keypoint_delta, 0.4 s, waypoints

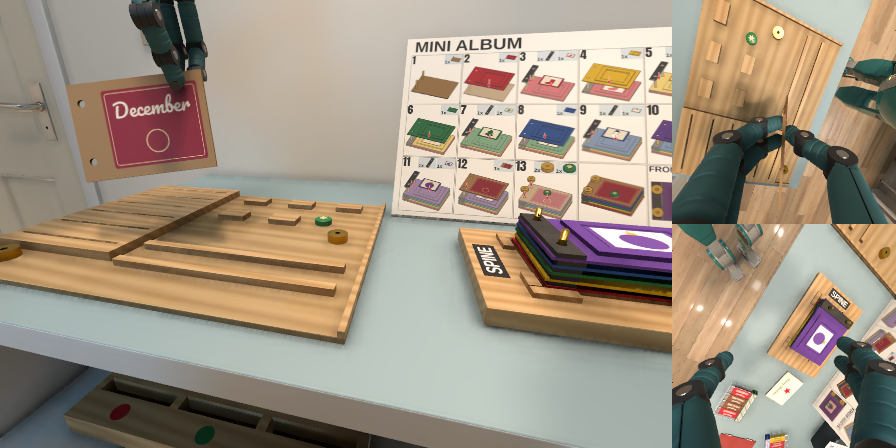R 279 -27 124, -13 98 16, -38 -20 90, 114, tips 0 -66 145, 12 65 147, -12 65 147. L -165 -31 353, 12 97 -19, 3 -19 -98, 0, tips 0 7 145, 12 -7 146, -12 -7 146. Base. Head 30 21. Camera 1019, 0 36 93, 100 0 0

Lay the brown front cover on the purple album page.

R470491525481514547440455514t500500500i500500500m500500500 L590494510552472464540482459t500481490i500514493m500516492 B500500500 E500500
